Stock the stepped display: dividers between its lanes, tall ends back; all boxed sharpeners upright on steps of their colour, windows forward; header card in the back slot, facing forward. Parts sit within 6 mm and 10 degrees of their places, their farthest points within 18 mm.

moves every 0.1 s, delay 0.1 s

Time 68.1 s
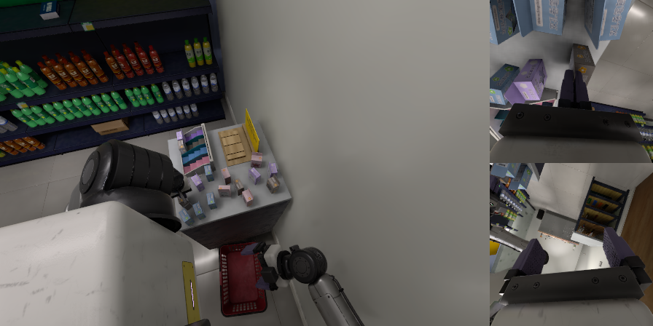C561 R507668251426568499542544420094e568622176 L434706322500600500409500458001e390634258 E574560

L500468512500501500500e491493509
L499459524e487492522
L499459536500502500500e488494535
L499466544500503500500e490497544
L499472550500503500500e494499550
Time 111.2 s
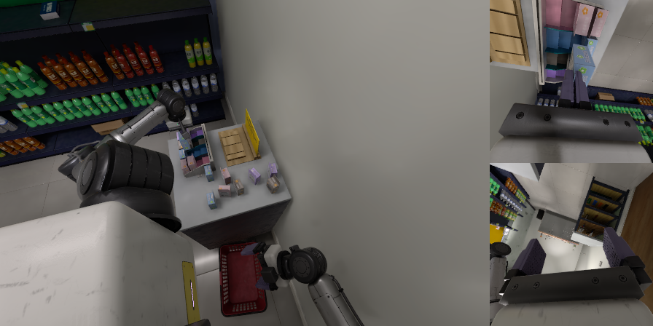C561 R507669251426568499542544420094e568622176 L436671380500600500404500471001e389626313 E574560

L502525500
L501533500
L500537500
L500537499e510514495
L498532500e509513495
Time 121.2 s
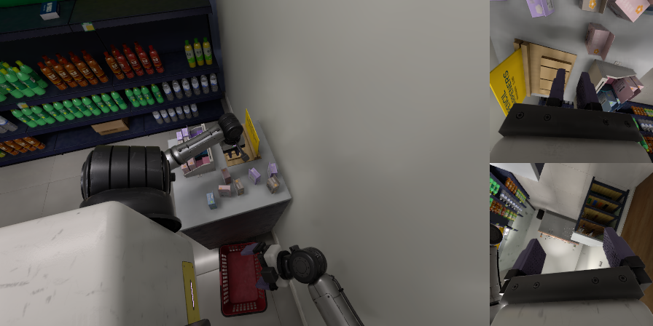C561 R507668251426568499542544420094e568622176 L491684361500600500407500462022e420647320 E574560

L548508478500497500500e539515498
L548508478500497500500e540514496
L549509479e541512495
L548510479500498499500e541511493
L547511479500497499500e540509491
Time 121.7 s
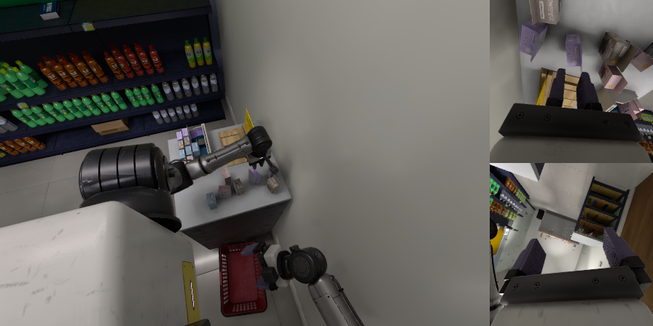C561 R507668251426568499542544420094e568622176 L517689350500600500409500458022e441655318 E574560

L544512480500497500500e539508490
L537511483500498500500
L528510487500498500500
L517509492
L509507496
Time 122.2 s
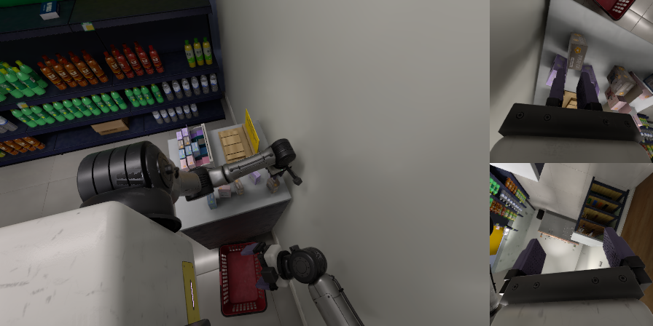C561 R507668251426568499542544420094e568622176 L536694341500600500411500454022e460658314 E574560

L503504499
hold
L500500500
hold
L500501500
L500507500500499500500
L499514500500499500497
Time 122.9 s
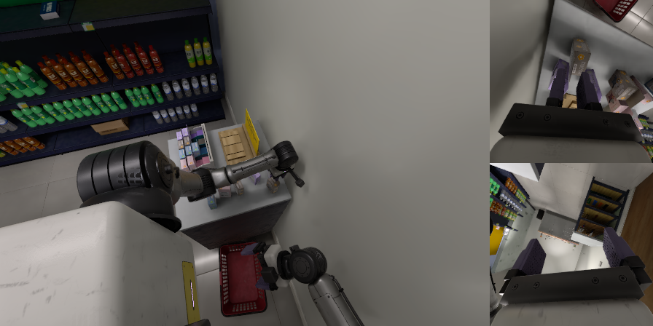C561 R507668251426568499542544420094e568622176 L539696340500600500411500454022e462659313 E574560

L500520500
L500521500
L500517500500500500497
L500511500
L500505500500500500497
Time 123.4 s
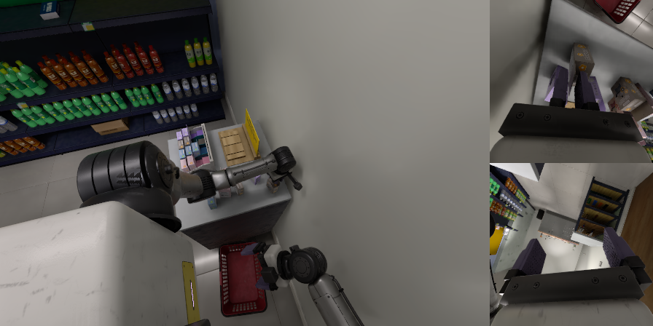C561 R507668251426568499542544420094e568622176 L538705340500600500412500453016e462659312 E574560

hold
L500500500500500500497
hold
L500500500500500500497
hold
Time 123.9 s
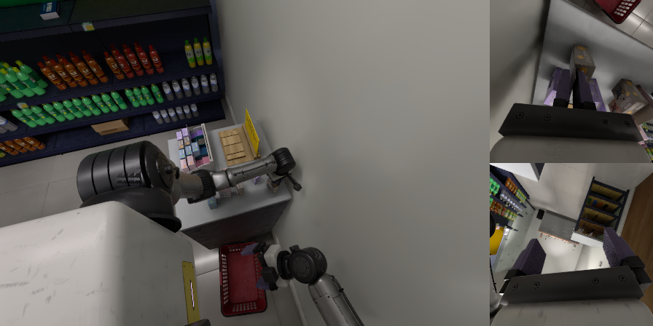C561 R507668251426568499542544420094e568622176 L538706340500600500412500453010e462659312 E574560

L500500500500500500497
hold
L500498500
L500490500
L500480501
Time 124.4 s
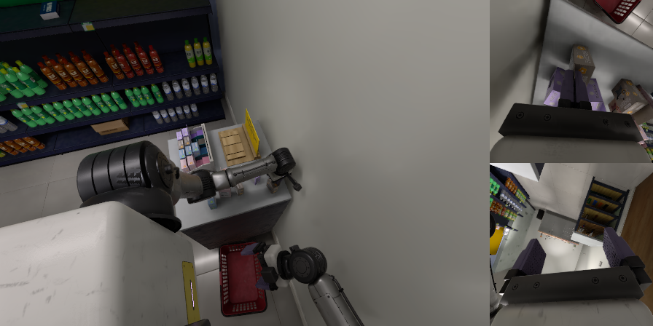C561 R507668251426568499542544420094e568622176 L538706340500600500412500453001e462659312 E574560

L500465501e500499503
L500452500e503498505
L501446499e506496508
L498447502500500500500e505494513
L485456509e489488526
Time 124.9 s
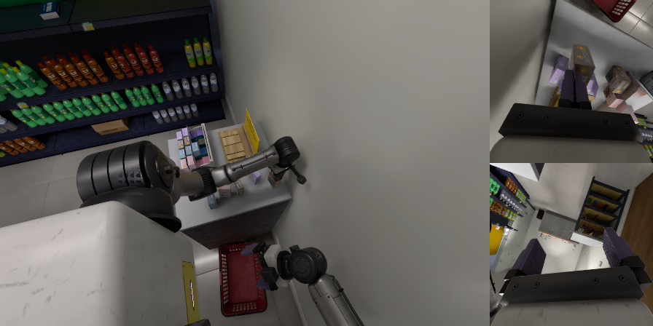C561 R507668251426568499542544420094e568622176 L538689340500600500412500453001e463658315 E574560

L470468518500501500500e468481540
L458480525500502500500e452473546
L453488527500503500500e444466544
L452492527499503501500e441458541
L451493528499503501500e441451538
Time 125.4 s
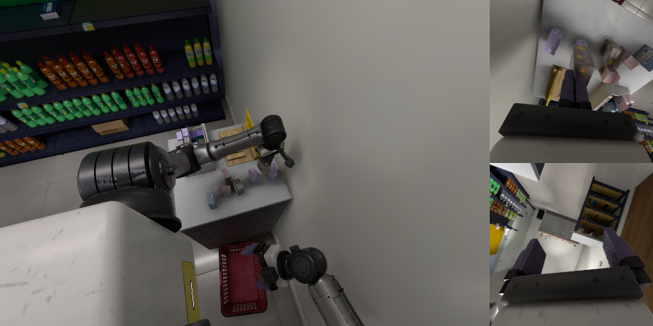C561 R507668251426568499542544420094e568622176 L522671349501600501411501455001e445647334 E574560

L451493528500503500500e444448530
L452494527500503500500e450459514
L452495527500503500500e457474499
L452496527500503500500e461484490
L452496528500503500500e465487486
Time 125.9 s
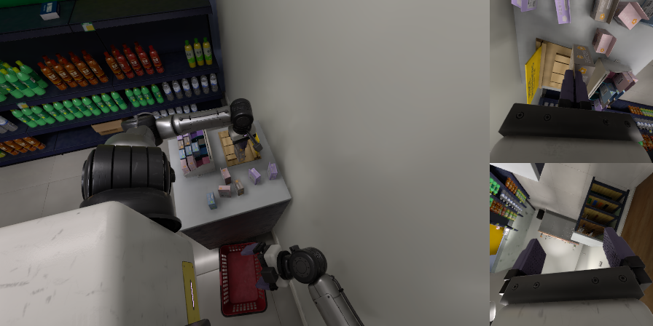C561 R507668251426568499542544420094e568622176 L499668363500600500408500460001e417625345 E574560

L452496528500503500500e468488485
L451496528500503501500e471489485
L451497528500503501500e476495482
L451498528e480497482
L451499527500502500500e481494485
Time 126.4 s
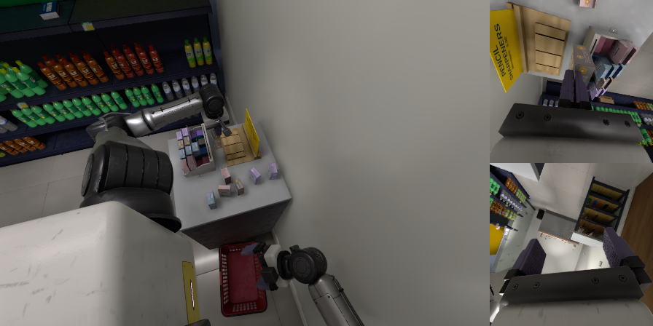C561 R507668251426568499542544420094e568622176 L471665379500600500406500466001e401619336 E574560

L452500527500503500500
L454500527501503501500
L462502523501503501500e492497493
L469503517e499508492
L481505511500501500500e502510493
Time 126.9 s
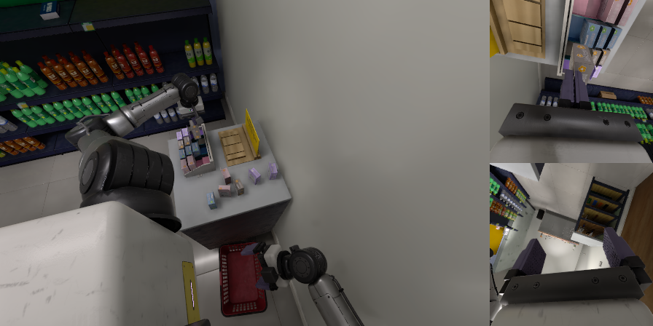C561 R507668251426568499542544420094e568622176 L446665393500600500404500470001e393616331 E574560

L489506506
hold
hold
hold
hold
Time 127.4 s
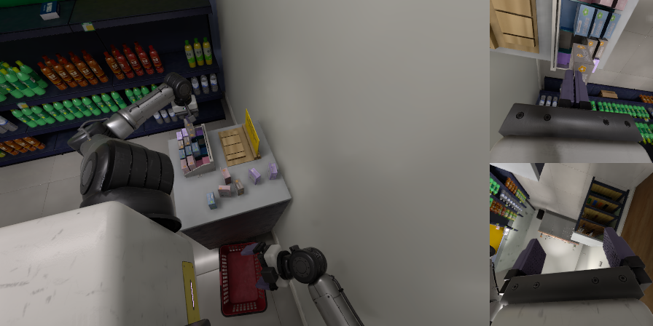C561 R507669251426568499542544420094e568622176 L440667396500600500404500471001e393619329 E574560

L501509500500501501500
L501520500
L502532500
L501540500
L499542499
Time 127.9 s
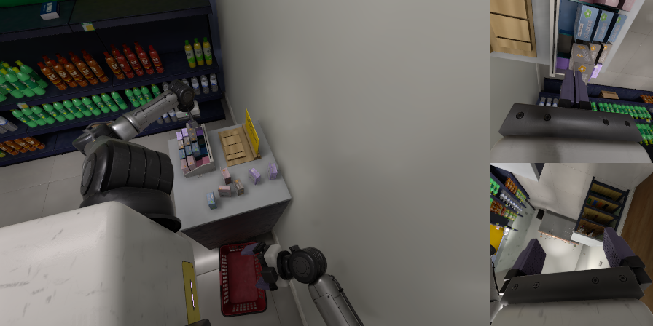C561 R507669251426568499542544420094e568622176 L441675396499600500404499472001e395621329 E574560

L497538499
L498530499
L499522500
L500514500
L500508500500500500521
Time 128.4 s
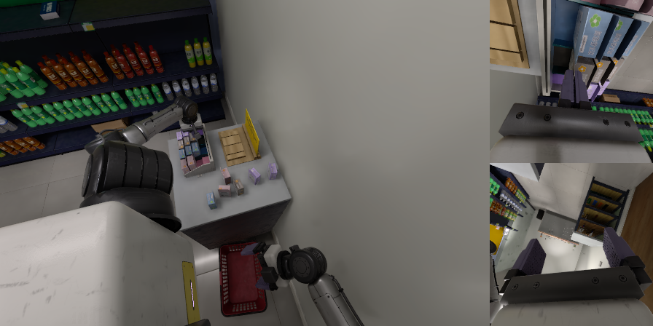C561 R507669251426568499542544420094e568622176 L440694396499600500404499472001e399626328 E574560

L500504500
hold
hold
hold
hold
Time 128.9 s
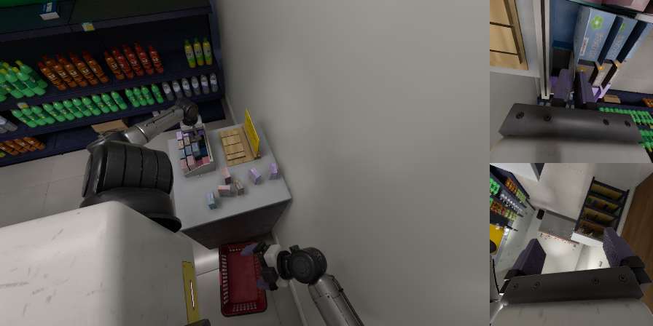C561 R507669251426568499542544420094e568622176 L440695396499600500404499472014e400627328 E574560

hold
hold
L500491500e498500498
L502481499
L510473493500499500500
L521471486500497500500
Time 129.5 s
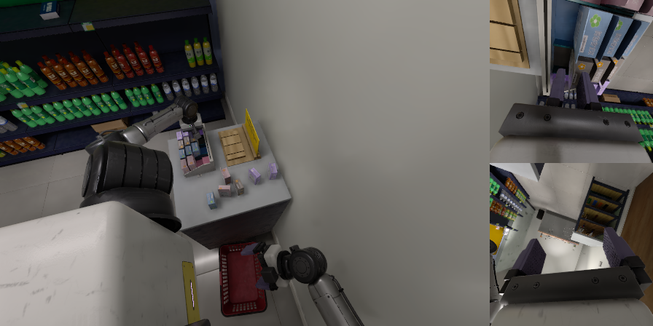C561 R507668251426568499542544420094e568622176 L440691396499600500404499472022e399627328 E574560

L533481477500494500500
L542493471500492500500
L547501468500492500500
L547503468500493499500e518520496
L546504468500493499500e521522495
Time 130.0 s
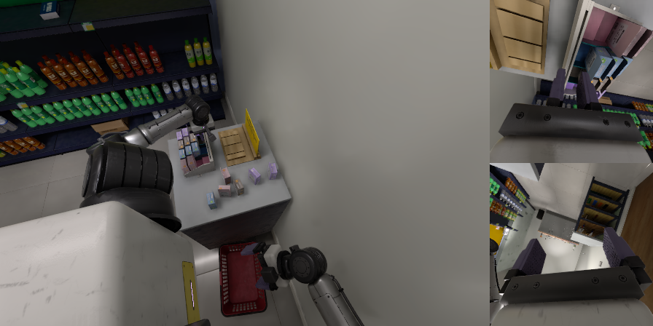C561 R507668251426568499542544420094e568622176 L458683384499600500407499462022e401629326 E574560

L546506468499492500500
L546507468499492500500
L546508469500492499500
L546509469500492499500e530523493
L545510469500493500500e534524492
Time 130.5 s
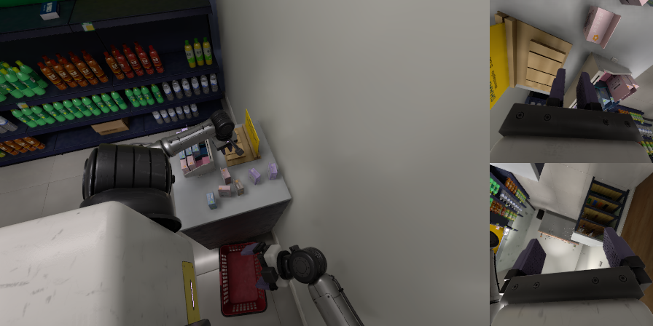C561 R507668251426568499542544420094e568622176 L483686367500600500414500449022e413641324 E574560

L545511469500493500500
L543512470500493500500
L536512475499494500500
L528512481499495499500
L517510489500497499500
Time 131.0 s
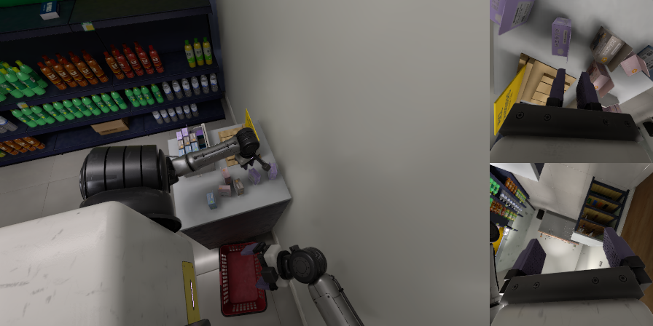C561 R507668251426568499542544420094e568622176 L506692351499600500421500439022e431652320 E574560

L509508494
hold
hold
hold
L500507500
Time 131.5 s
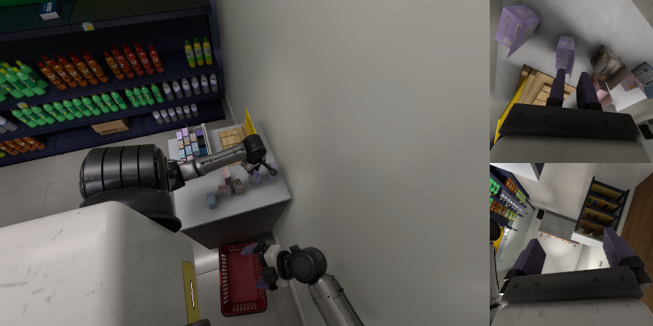C561 R507668251426568499542544420094e568622176 L511696348500600500423500436022e435654318 E574560

L500514500500499500497
L499520499e502504492
L499522500
L500518500
L500510500
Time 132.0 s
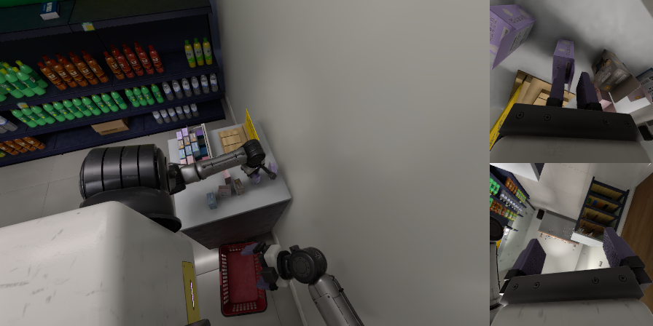C561 R507668251426568499542544420094e568622176 L510705348500600500423500436019e435655316 E574560

L500504500500500500497
L500502500
L500500500500500500497
hold
L500500500500500500497
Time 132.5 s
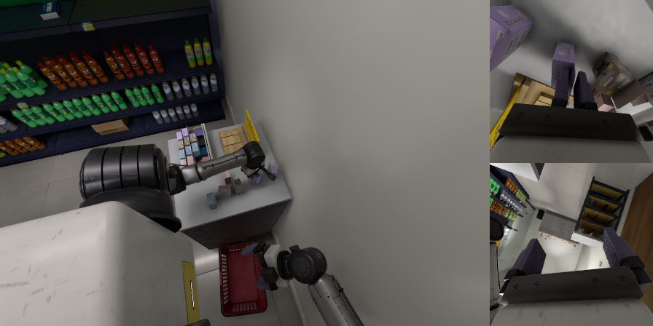C561 R507668251426568499542544420094e568622176 L511706348500600500423500436013e436655315 E574560

hold
L500500500500500500497
hold
L500500500500500500497
L499495501
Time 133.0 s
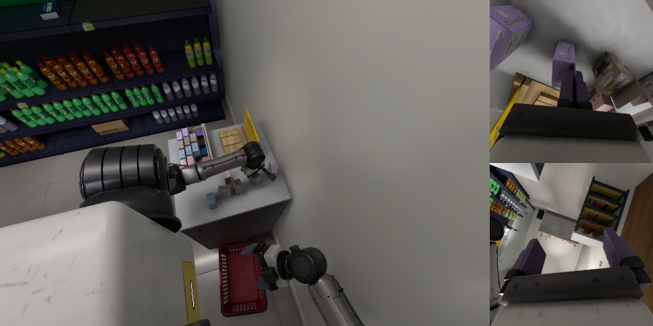C561 R507668251426568499542544420094e568622176 L511706348500600500423500436002e436655315 E574560

L498486502500498500500
L494479505500494500500
L488478510500487500500
L484480514500483500500
L482481516500481500500e495501494
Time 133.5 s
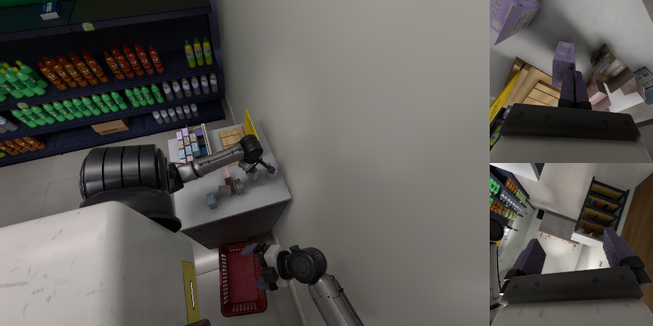C561 R507668251426568499542544420094e568622176 L507698351500600500432500426001e433654316 E574560

L482483516500480500500
L482484515500480500500
L481485516500481501500
L481486516500481501500
L482487515500480500500
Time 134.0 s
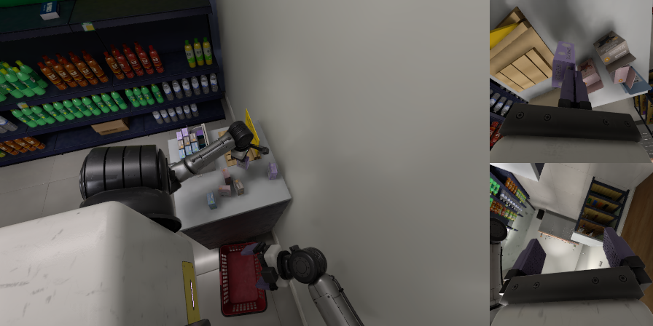C561 R507668251426568499542544420094e568622176 L497689359500600500463500407001e431655313 E574560

L482487515500480500500
L481487516500481500500e491495506
L481487516500481500500e483488514
L481487517500481500500e480484518
L482488516500480500500e480483518
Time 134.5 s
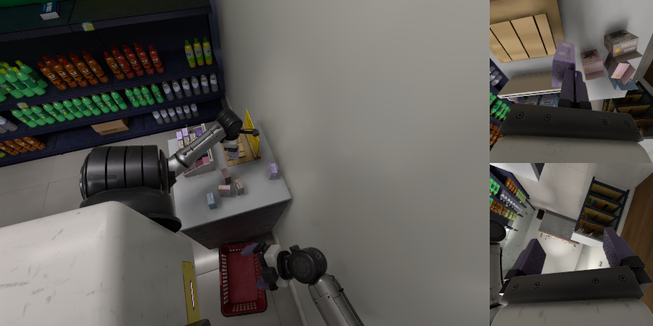C561 R507668251426568499542544420094e568622176 L487682367500600500498500400001e427653315 E574560

L482488516500480500500e480482517
L481488516500481500500e480481516
L482489516500481500500e481480515
L482489515500481500500e481480514
L482489515500481500500e482480513
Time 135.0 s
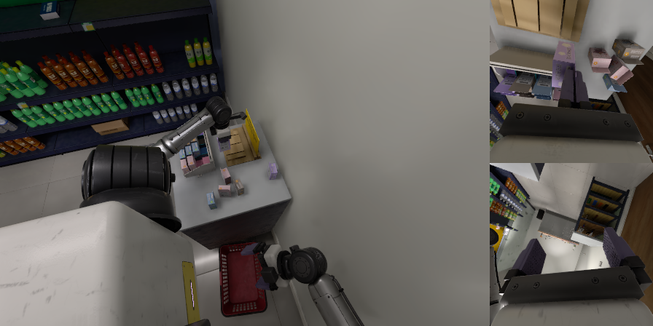C561 R507668251426568499542544420094e568622176 L478676375500600500531500405001e416643324 E574560

L481489516500480500500e486484510
L481490516500480500500e487484509
L482490515500481500500e491488506
L482490516500481501500e492490505
L482491516500481500500e491488506
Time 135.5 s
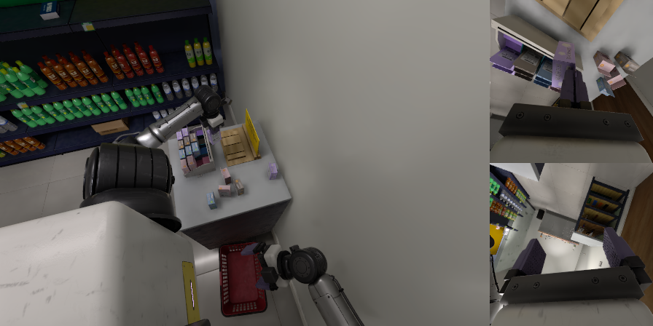C561 R507668251426568499542544420094e568622176 L467670384500600500565500424001e408634329 E574560

L481491516500480500500e493491504
L481491515500480500500e496494502
L482492515500481500500e493489505
L482492516500481500500e493489505
L481492517500481501500e498495503
